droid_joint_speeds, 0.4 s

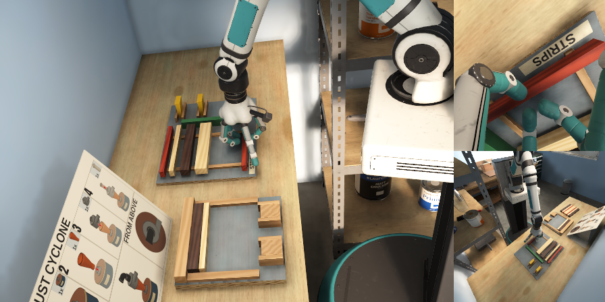R joints 7 39 117 1 24 -22, 510 -53 47, 0 1 -100, 97 24 0, 20, tips 0 -18 133, 112 -37 130, 11 15 133, -10 15 132, -109 -35 133. Torso joints 715. Base. Camera 116 982 985, 30 -69 -66, -95 -28 -14

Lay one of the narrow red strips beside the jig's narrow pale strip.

[0.01, 0.05, -0.02, 0.00, -0.03, -0.01, 0.87, 0.000, 0.003, 0.000, 0.000, 0.000, 0.000, 0.000, 0.000, 0.000, 0.000, 0.000, 0.000, -0.002, 0.000, -0.002, 0.000, 0.000, 0.000, 0.000]
